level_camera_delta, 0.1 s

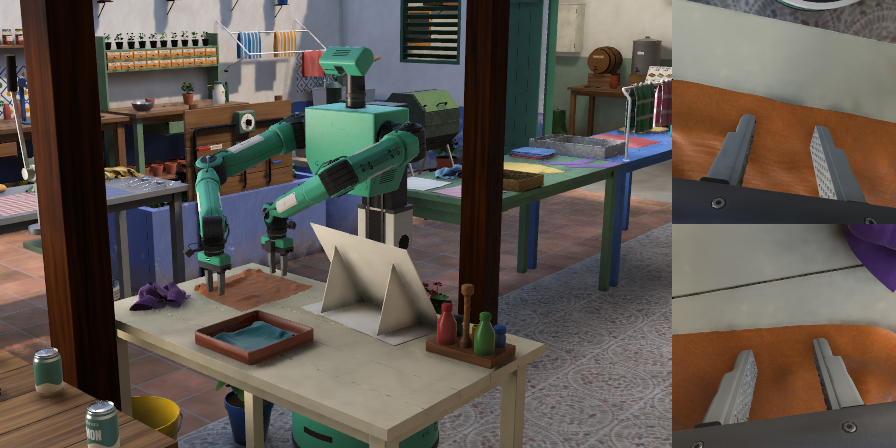R -390 858 2640, 1 100 1, -74 0 67, 45. L -203 858 2842, 1 100 0, 74 -1 -67, 44. Base. Camera 887, 0 24 97, 100 1 0

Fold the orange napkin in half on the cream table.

R501510500500500500500 L500510501500500500500 B500500500
